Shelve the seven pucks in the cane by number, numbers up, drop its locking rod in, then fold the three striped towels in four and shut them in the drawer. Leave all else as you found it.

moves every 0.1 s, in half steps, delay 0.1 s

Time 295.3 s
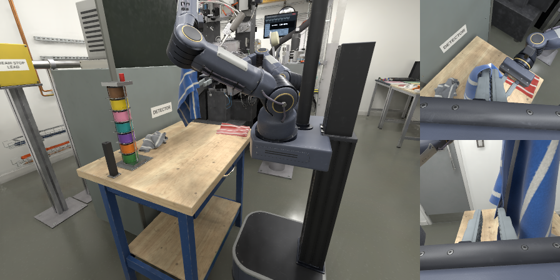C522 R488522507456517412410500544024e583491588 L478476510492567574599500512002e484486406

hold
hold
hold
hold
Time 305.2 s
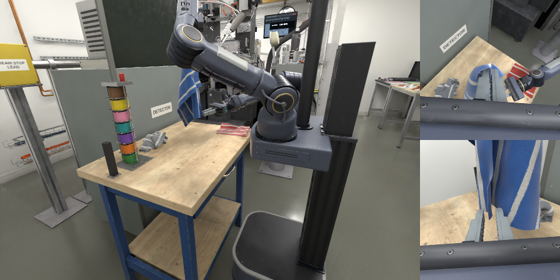C522 R487562512418514445445500583018e596548594 L478476510492567574599500512002e484486406

R487500488
hold
R500500497
hold
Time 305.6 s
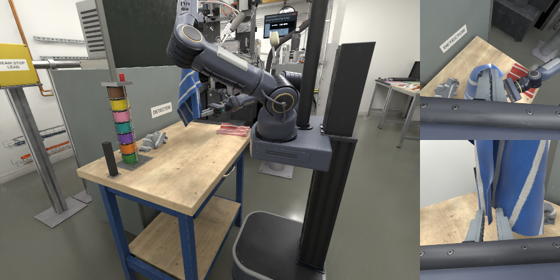C522 R484562510418514445445500583018e592549593 L478476510492567574599500512002e484486406

hold
hold
hold
hold
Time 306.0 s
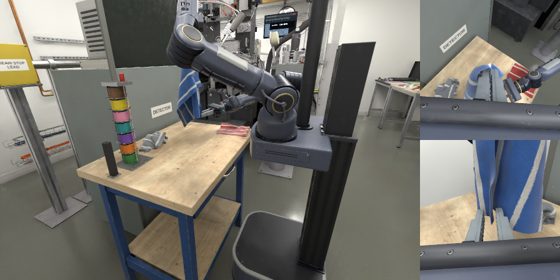C522 R484562510418514445445500583018e592550593 L478476510492567574599500512002e484486406

hold
R501498499500500500482
hold
hold
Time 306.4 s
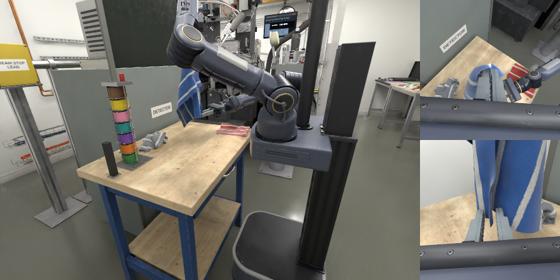C522 R484562510418514445445500583018e592550593 L478476510492567574599500512002e484486406

hold
hold
hold
hold
